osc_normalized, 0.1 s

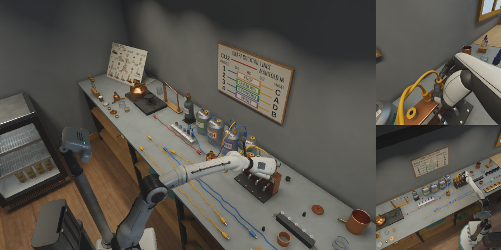R 865 233 978, 45 55 -71, 81 -58 6, 2, tips 27 49 153, 26 82 156, 9 64 89, -14 60 80, -31 59 73. Base. Camera 286 -649 2029, 13 78 -61, 98 -21 -6

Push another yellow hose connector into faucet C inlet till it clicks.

[0.000, 0.000, 0.000, 0.000, 0.000, 0.000, 0.96, -0.007, -0.008, 0.001, 0.000, 0.013, 0.001, 0.000, 0.000, 0.000, 0.000, 0.000, 0.000, 0.000, 0.000, 0.000, 0.000, 0.000, 0.000]
